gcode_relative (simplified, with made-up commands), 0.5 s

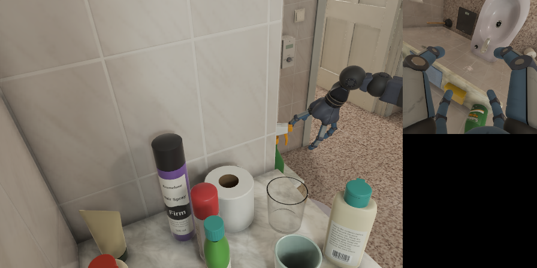R 160 -430 1023, 20 -39 -90, 46 85 -26, 122, tips 0 -70 147, 68 0 147, 0 68 147, -68 0 147. Base. Camera 806 263 1623, -28 -79 -54, -92 39 -10

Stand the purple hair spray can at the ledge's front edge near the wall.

G91 G1 X5.9 Y-0.3 Z62.5 A-7.9 B-25.7 C-19.4 S92.5
M100 (thumb) 0.0 6.6 0.6
M100 (index) -10.3 0.0 -0.6
M100 (middle) 0.0 -11.2 -0.5
M100 (ring) 10.3 0.0 -0.6
